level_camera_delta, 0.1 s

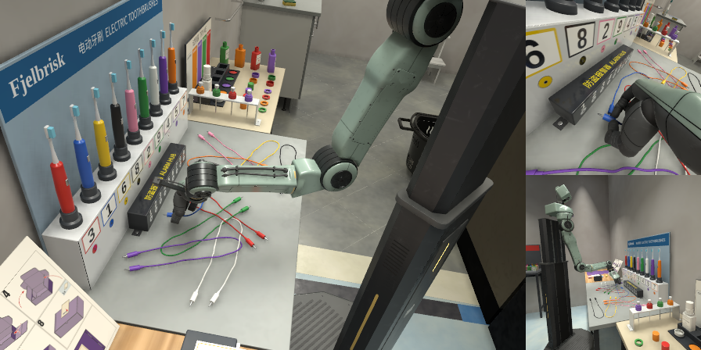R -168 802 819, -29 95 -12, -1 12 99, 0, tips 22 43 128, 25 68 131, 8 54 75, -14 51 67. Base. Camera 844, 7 60 80, 99 -11 0

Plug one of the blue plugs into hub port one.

R497507496499519499500t502510496i502490494m500500501r500500500 B500500500
